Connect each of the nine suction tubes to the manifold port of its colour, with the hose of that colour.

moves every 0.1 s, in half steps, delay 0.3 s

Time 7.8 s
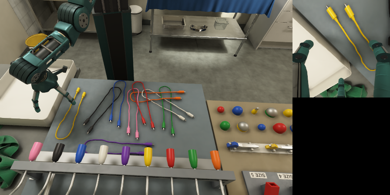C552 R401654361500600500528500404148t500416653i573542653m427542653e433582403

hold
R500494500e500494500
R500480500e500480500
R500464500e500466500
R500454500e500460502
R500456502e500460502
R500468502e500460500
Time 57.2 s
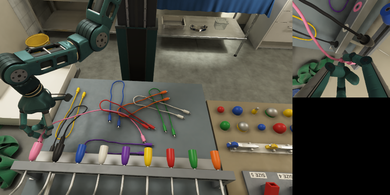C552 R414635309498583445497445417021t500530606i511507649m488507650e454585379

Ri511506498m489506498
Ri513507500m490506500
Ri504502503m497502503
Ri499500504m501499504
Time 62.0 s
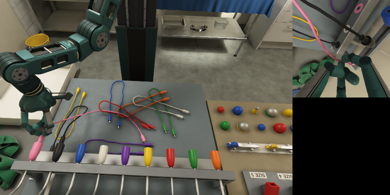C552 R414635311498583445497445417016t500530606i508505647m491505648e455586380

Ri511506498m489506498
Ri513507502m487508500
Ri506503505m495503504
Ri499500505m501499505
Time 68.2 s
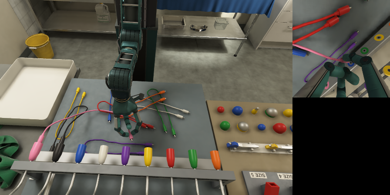C552 R484653320515584448524445420021t500530606i511506649m488507649e486603402

R409506480500526500500
R417528489500524502500
R430544497500522502500
R458536495500514502500
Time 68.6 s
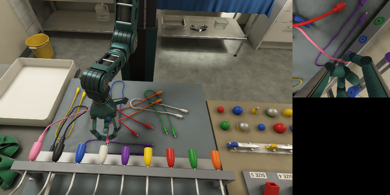C552 R464650314506584446508445417021t500530606i511506649m488507649e480600395

R481516487500508500500
R496504491
hold
hold
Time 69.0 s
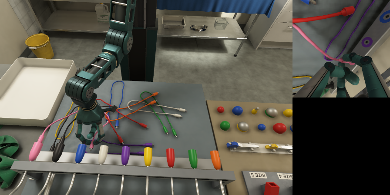C552 R451657312499584446497446416021t500530606i511506649m488507649e475598391

R500500500
hold
hold
R501500494502500502500
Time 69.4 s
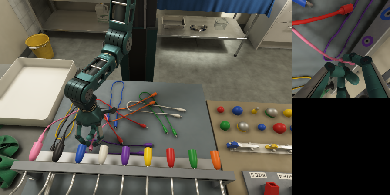C552 R450658312498584446496446416021t500530606i511506649m488507649e475598390

R500500488504500501500
R499498486
R499498486
R499498484
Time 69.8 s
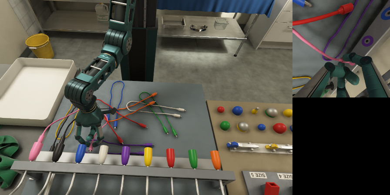C552 R450658311498584446496446416021t500530606i511506649m488507649e475597389

R499498482
R500498478
R499498474
R497498474
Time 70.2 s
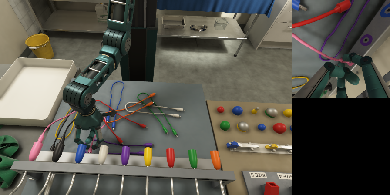C552 R450658309498585448496448415021t500530606i511506649m488507649e474596385

R494498479
R495498487
R499498494
R499500496
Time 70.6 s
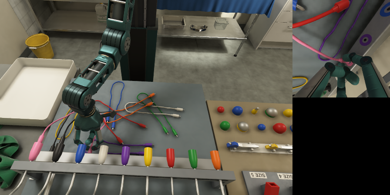C552 R450658308498586448496448414021t500530606i511506649m488507649e473594383

hold
hold
R499498494
Ri496498495m504498496
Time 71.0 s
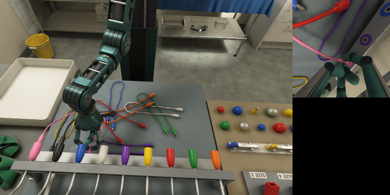C552 R450658308498585448496448415021t500530606i511506649m488507649e474595385

Ri511506498m489506498
hold
Ri511506497m489506497
Ri508504503m494503503
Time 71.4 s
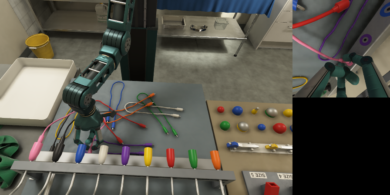C552 R450658308498585448496447415022t500530606i512507648m488507648e474595385

Ri502501505m499500505
Ri497498504m503498504
Ri497498503m503498503
hold
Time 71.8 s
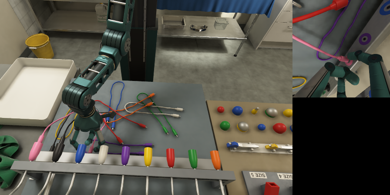C552 R450658307498585447496447415040t500530606i524514647m476514648e473595384

hold
hold
R503506516500504500500
R507510529500508500500i499500501
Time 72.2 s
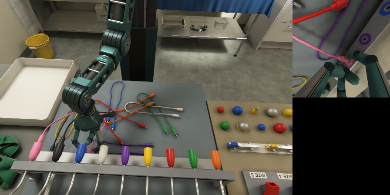C552 R450658307498585447496447415036t500530606i521512652m479512652e473595384

R506506523500506500500
R501502508
hold
hold
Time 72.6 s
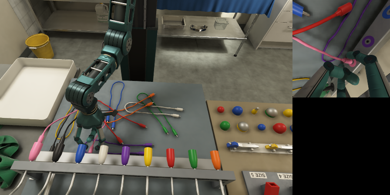C552 R451659311496585447493447415035t500530606i521512652m479512652e475597388

hold
hold
Ri485491497m514492498
Ri478487488m521488490
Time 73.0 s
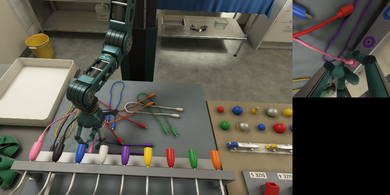C552 R451659311496585447493447415035t500530606i521512653m479512652e475597388

Ri478487487m521488488
Ri479488484m521488485
Ri480488484m520488484
Ri480488484
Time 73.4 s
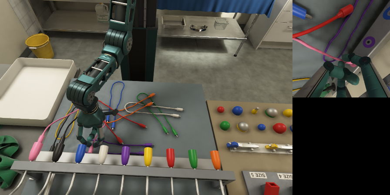C552 R451659311496585447493447415017t500530606i509505649m490506649e475597388

hold
hold
hold
R501498494
R499496486
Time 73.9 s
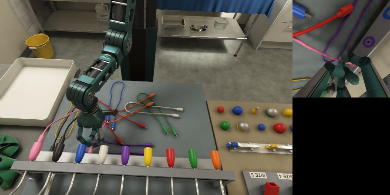C552 R451659311496585447493447415016t500530606i508505648m491505648e475597388

R496492478498496500500
R495488470498494500500
R495488464498494500500
R496488458496496501500
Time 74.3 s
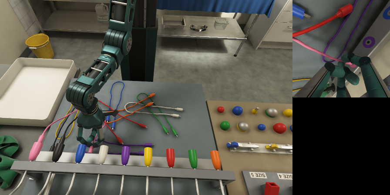C552 R451659311496586448493448415016t500530606i508505648m491505648e475597387

R496488456
R498488454
R497490460
R497490464
